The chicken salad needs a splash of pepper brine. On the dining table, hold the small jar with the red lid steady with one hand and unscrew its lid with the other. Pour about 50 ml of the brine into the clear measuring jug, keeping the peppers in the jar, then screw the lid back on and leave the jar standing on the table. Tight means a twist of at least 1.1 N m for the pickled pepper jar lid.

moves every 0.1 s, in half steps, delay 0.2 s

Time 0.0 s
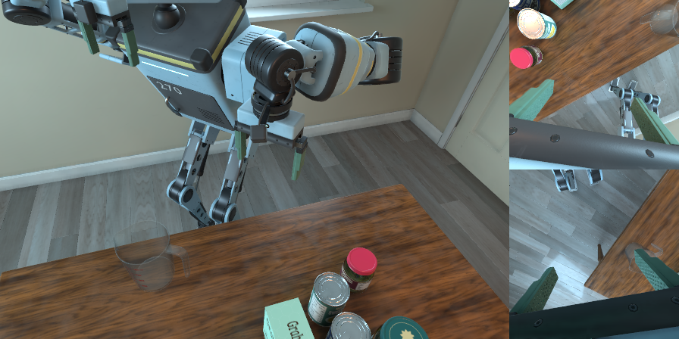C544 R420582427500600500586500450110e363564464 L504613372500600499413500549110e563579418

hold
L506504498500502500500
L514510496500504500476
L530518491500506500500
L549528486500510500500
L563538480500516500500
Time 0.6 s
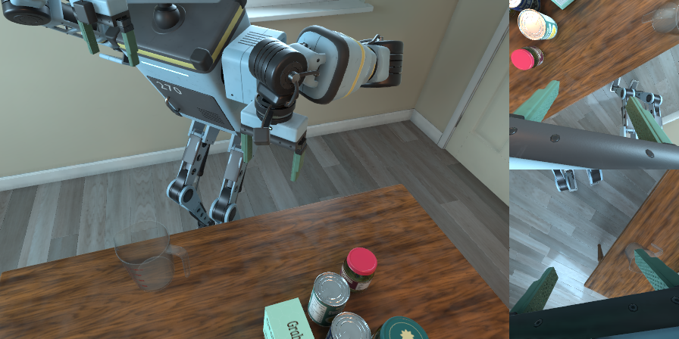C544 R420582427500600500586500450110e363564464 L506615371500600499414500551089e564581418

L575544476500518500500
L563538480500514500500
L534522489500508498500
L516510495500504498500
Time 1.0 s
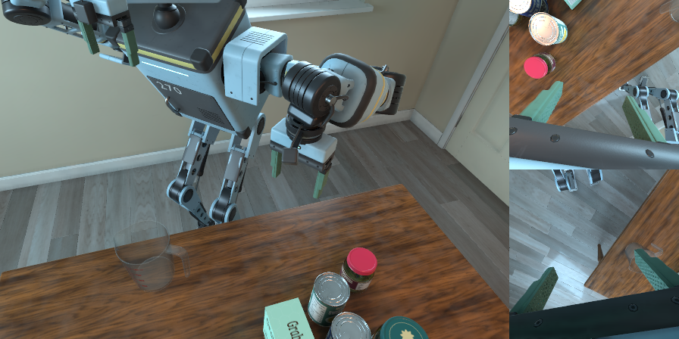C544 R420582427500600500586500450110e363564464 L521623367499600500420499560086e569597418

L510506496500502498500
L508504496500504498500e500502500
L508506496e500506500
L510508496500502500500e498512498
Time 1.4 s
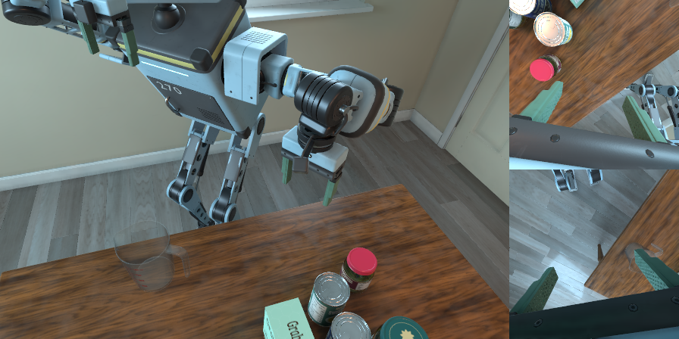C544 R420582427500600500586500450110e363564464 L524626366500600500422500563086e570605418

L514508498e513470522
L514506498500502500500e508498510
L516510497500504500500e508498512
L520504495e510494514
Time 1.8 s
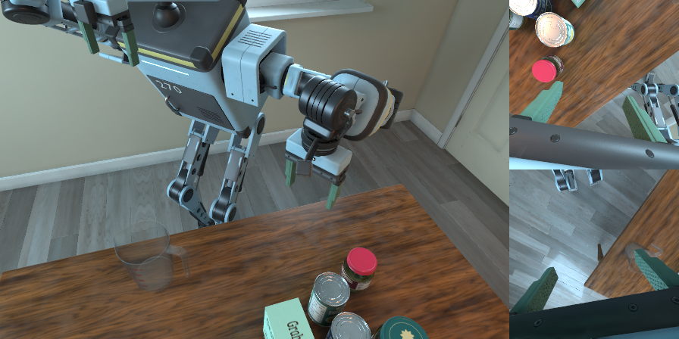C544 R420582427500600500586500450110e362563464 L526627365500600500423500564086e570606418

L524500493e511490516
L526504493498506500500e511492516
Re502502500 L528504493498506500500e520412547
Re502502500 L536508489498508500500e522402553
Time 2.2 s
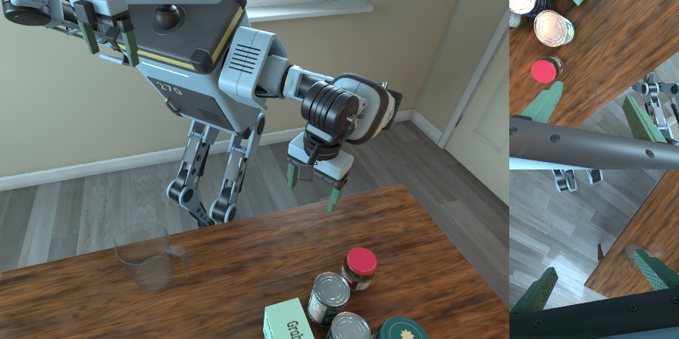C544 R420582427500600500586500450110e363564464 L527629365499600501424499565086e571608419

Re502500500 L563524480498514498500e526386565
Re500500498 L591542471500522498500e526376571
Re500500498 L611556466500526498500e520366571
Re500500498 L605556467500524496500e508360554
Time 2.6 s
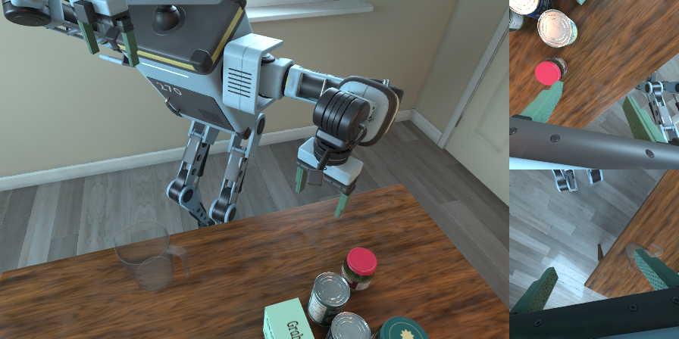C544 R420582427500600500586500450110e363564464 L533632364498600500427499569086e573608422

Re500500498 L577546475502518498500e497368534
Re498496502 L557538480502514498500e493384520
Re500496506 L541528485502510498500e492392514
Re504506508 L524520493e488412510
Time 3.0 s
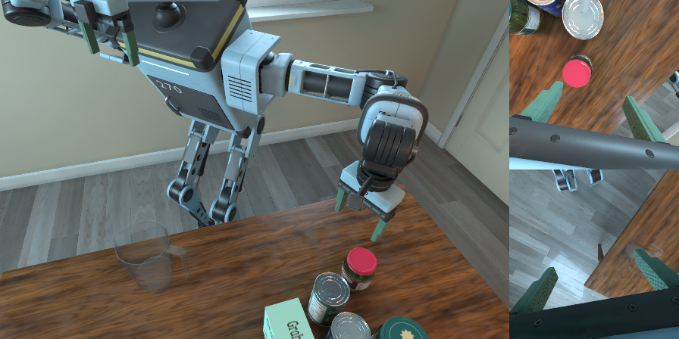C544 R420582427500600500586500450110e363564463 L554643358499600500439500579086e577605430

Re508508508 L512510496e488420508
Re510504510 Le488416508
Re510504510 Le488416508
Re508504510 Le488416508
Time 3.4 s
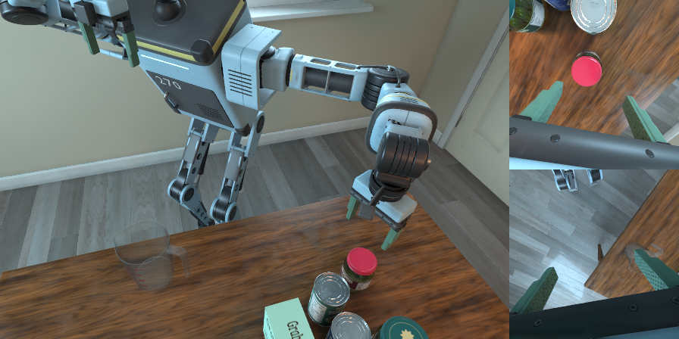C544 R420582427500600500586500450110e362563463 L559646356500600500442499581086e577602430

Re508504510 Le488416508
Re508504510 Le488416508
Re508504510 Le488416508
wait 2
L500514496500502500500e498520496
L502530494e500524498
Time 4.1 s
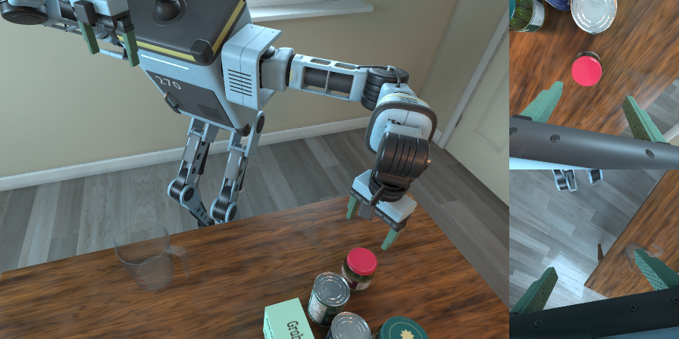C544 R420582427500600500586500450110e362563463 L559646356500600501442499581086e577603430

L506550490e500518498
L510566486e500512496
Re498498502 L508574488e498516496
L506570490e498514496
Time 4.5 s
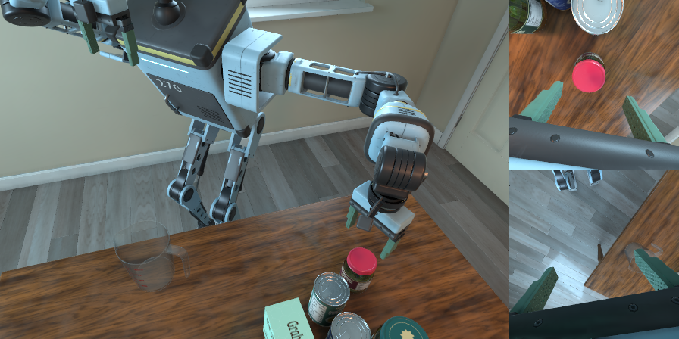C544 R420582427500600500586500450110e362564463 L560655355500600501443499582086e577606430

Re500498500 L504558494e498512498
L502548500e498512502
L500530498
L500520500
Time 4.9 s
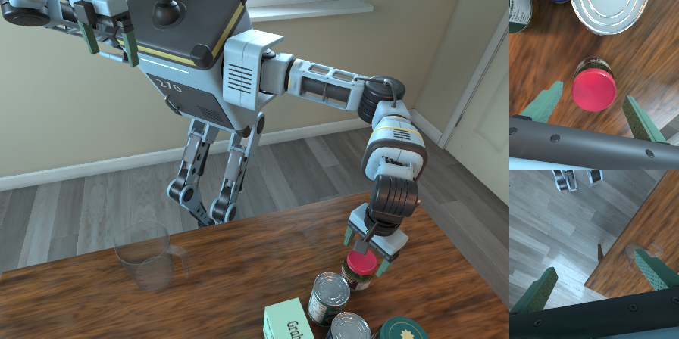C544 R420582427500600500586500450110e362564463 L561669353500600501443499582086e576609428

L500508500
hold
hold
L500500500500500500460
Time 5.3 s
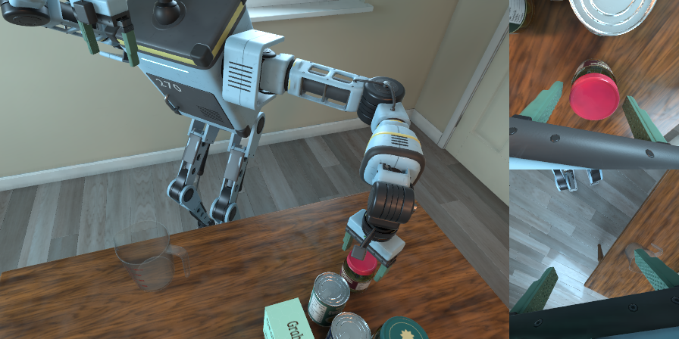C544 R420582427500600500586500450110e362564463 L561673353500600500443500582086e576610428

L500500500500500500460
L500500500500500500460
L500500500500500500460
L500500500498500500490
L500500500500500500490
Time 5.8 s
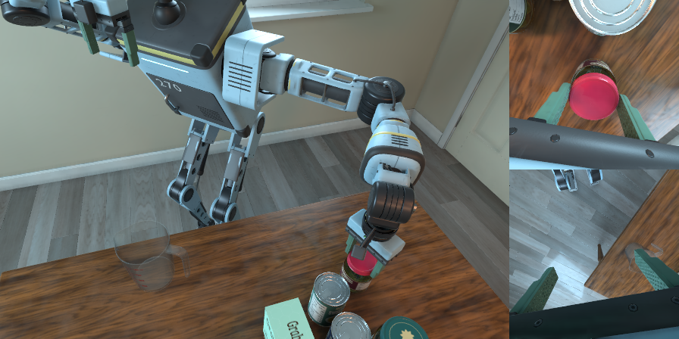C544 R420582427500600500586500450110e362564463 L561673353500600501443500582066e576610428

L500500500500500500490
hold
hold
hold
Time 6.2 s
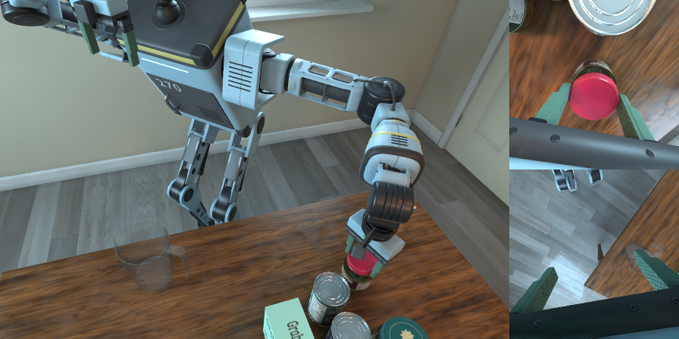C544 R420582427500600500586500450110e362564463 L561673353500600500443500582066e576610428

hold
R504506498500502498500e500498510 L498492502e502518504
R508516496500506494500e496498512 L494484506e502520506
R512526494502512488500e486504508 L482474511500504500500e504514508
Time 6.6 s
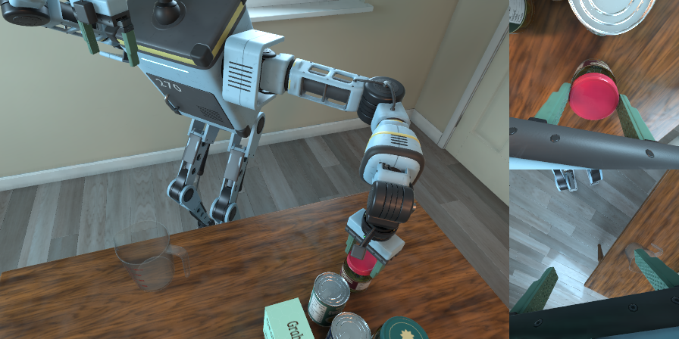C544 R420582427500600500586500450110e362564463 L561673353500600500443500582065e576610428

R518536491503518482500e480514499 L465470517500512500500
R521550485505522476500e472534491 L447472526500520500500
R525556483505524474500 L435478532500526500500
R529556483503526474500 L425486534500532500500
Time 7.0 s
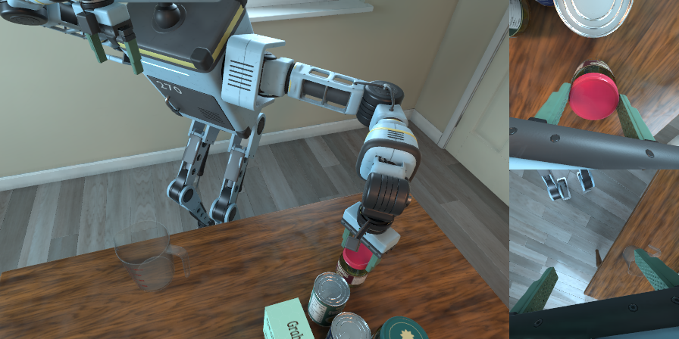C544 R423588425509600501581493442110e360565464 L557669355500600500446500584066e577613430

R529558485503526472500 L419492533500536500500
R527556483503524472500 L415494533502536500500
R527556481505524474500e474560489 L415494531502534502500
R527554481505526474500e474564491 L415496527500534502500
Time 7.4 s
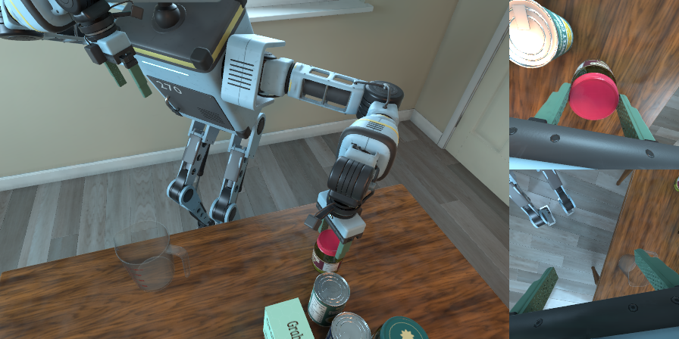C544 R429600421528596500566481428110e353575461 L541666362501600499467501594066e577614430

R527554481503526472500e474560495 L413500525500536500500
R527554481503524472500e474552501 L411500525500536500500
R525554481503524474500e476552499 L413500525500534500500
R525554483505524474500 L415502523500534500500
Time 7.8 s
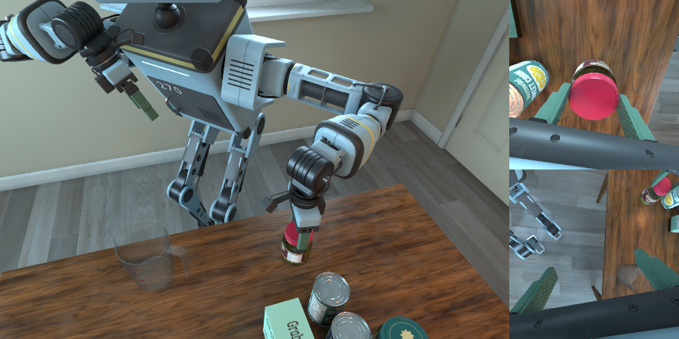C544 R435613417547588496546472416110e348588460 L522665368500600500494500600066e574612425

R527554481505526474500 L413502521500534502500
R525554479503526474500 L413500523502534500500
R525552481503524472500 L413500523500534500500
R525554481503524472500e494536504 L415502521500532500500e450488448
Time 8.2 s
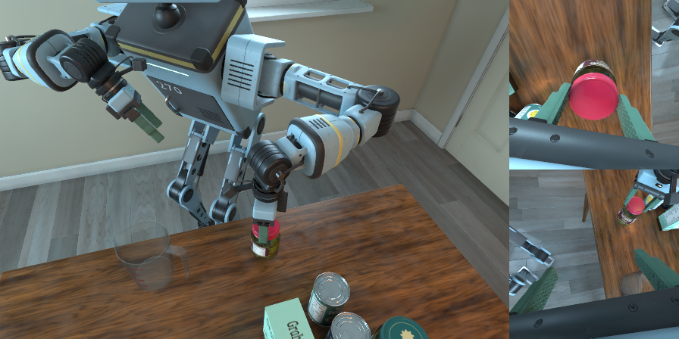C544 R441625413562578488523468408110e344600460 L502666373500600500520500598066e568608414

R525554479505526474500e494552506 L423506521500528500500
R523552479505526474500 L437512518500522502500
R523552479503526474500 L452514512500516502500
R523552479503526474500 L468518509
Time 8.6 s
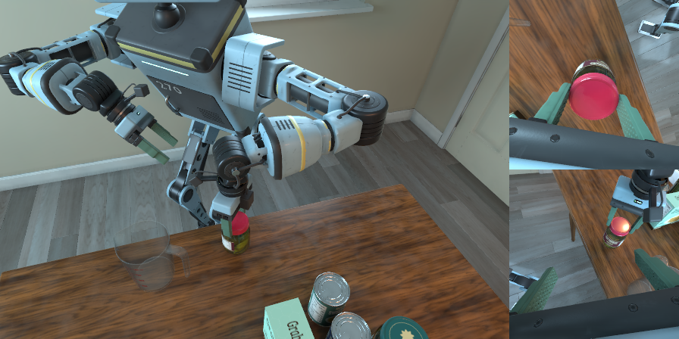C544 R446637408573565477498469405110e341612461 L484668378501600500543500590065e556605402

R523552479503526472500 L482520505500502500500
R523552479503526472500 L490514504e490494492
R523552479505524474500 L494506502e494490496
R521552479505524474500 Le496494498
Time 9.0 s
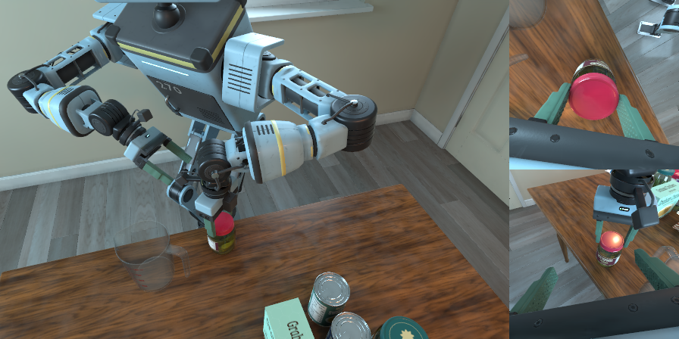C544 R451649403579550464474474407110e342626462 L476672380500600500550500587065e550605397

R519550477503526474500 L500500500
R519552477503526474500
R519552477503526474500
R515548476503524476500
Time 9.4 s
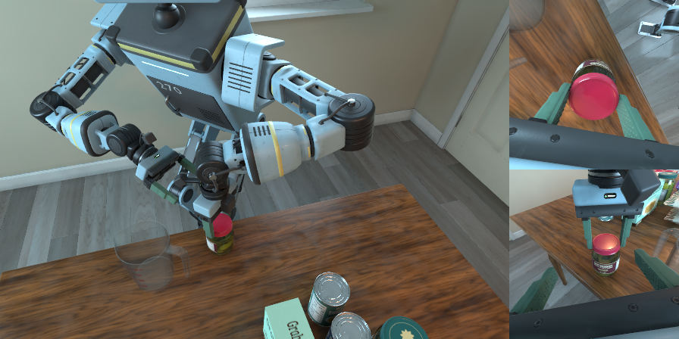C544 R456661398579536451453485413110e348647467 L475673380500600500550500587065e549603397

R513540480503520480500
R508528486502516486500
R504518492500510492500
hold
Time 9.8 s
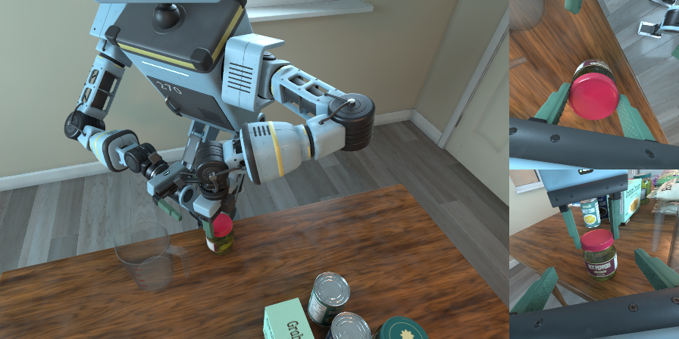C544 R460671394575523438437497422110e360668477 L475673380500600500550500587065e549603397

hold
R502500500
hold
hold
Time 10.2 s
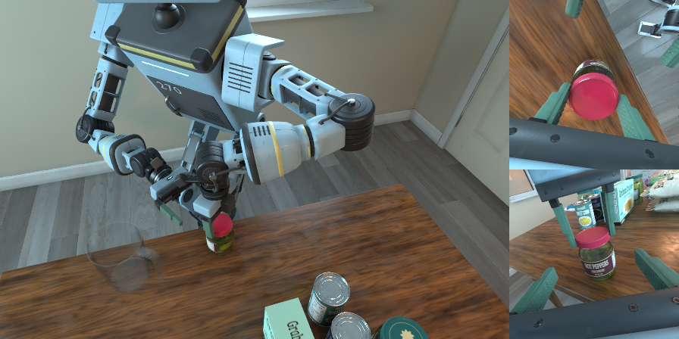C544 R460674393573521435434500425110e364672480 L475673380500600500550500587065e549603397

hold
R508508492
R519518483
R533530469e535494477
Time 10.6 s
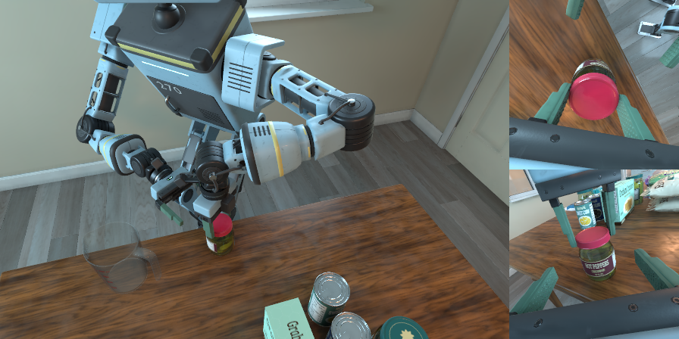C544 R461674393573521435434499425110e364672480 L475673380500600500550500587065e549603397

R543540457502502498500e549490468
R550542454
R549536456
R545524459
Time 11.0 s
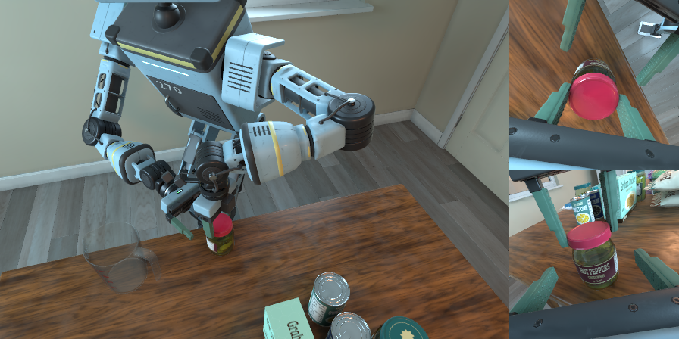C544 R469681385573521435433501425110e371671475 L475673380500600500550500587065e549603397

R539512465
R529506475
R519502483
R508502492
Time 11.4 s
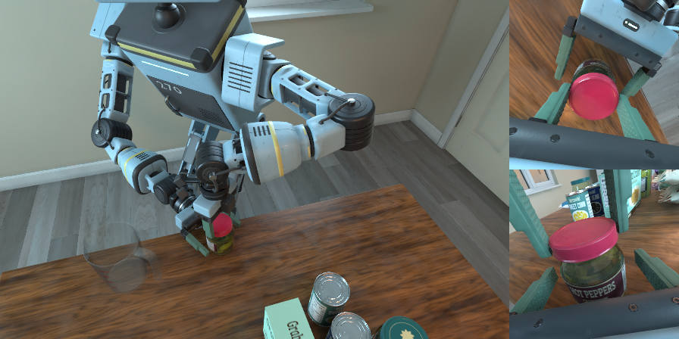C544 R478686377573521435433500426110e383667468 L475673380500600500550500587065e549603397

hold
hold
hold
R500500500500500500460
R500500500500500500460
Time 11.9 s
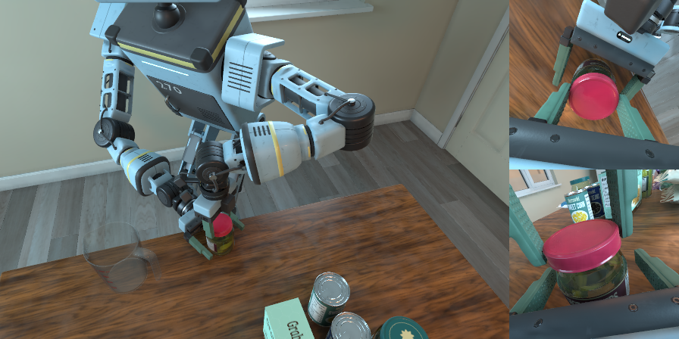C544 R480686375573521435433500426110e386665466 L475673380500600500550500587065e549603397

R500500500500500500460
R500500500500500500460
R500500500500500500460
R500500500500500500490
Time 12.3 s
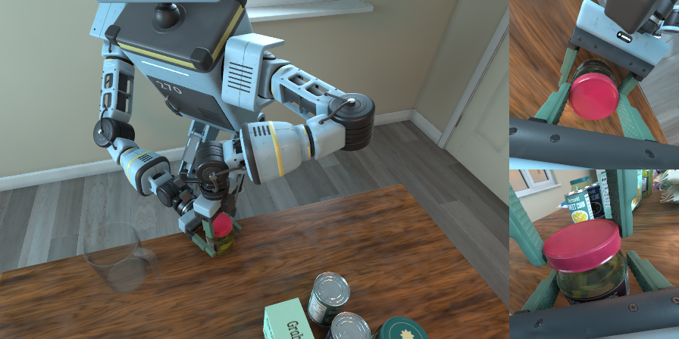C544 R480686375573521435433500426081e386665466 L475673380500600500550500587065e549603397

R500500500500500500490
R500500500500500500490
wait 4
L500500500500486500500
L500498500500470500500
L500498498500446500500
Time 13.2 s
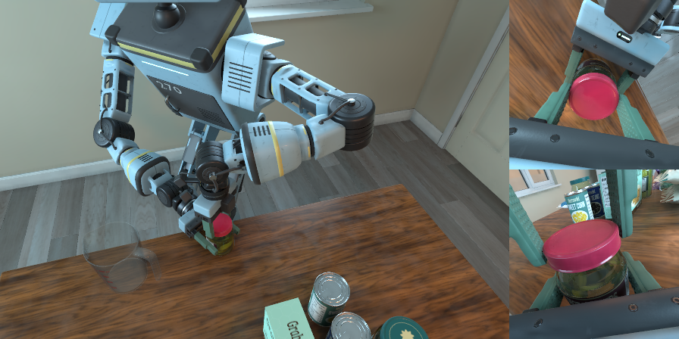C544 R480686375573521435433500426074e386665466 L475673380500600500550500587065e549603397

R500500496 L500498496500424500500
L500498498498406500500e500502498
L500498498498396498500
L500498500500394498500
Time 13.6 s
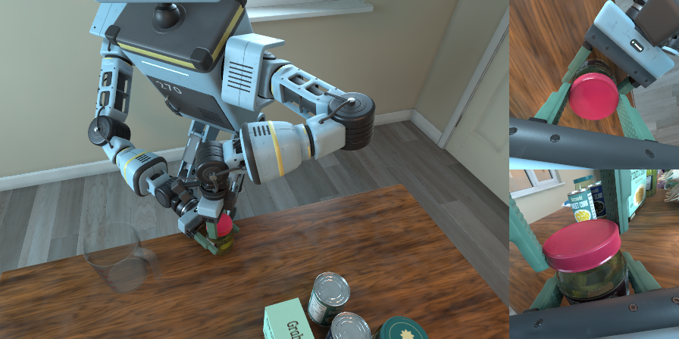C544 R480686376575521437435501424074e384662463 L475673380500600500519500598065e549603397

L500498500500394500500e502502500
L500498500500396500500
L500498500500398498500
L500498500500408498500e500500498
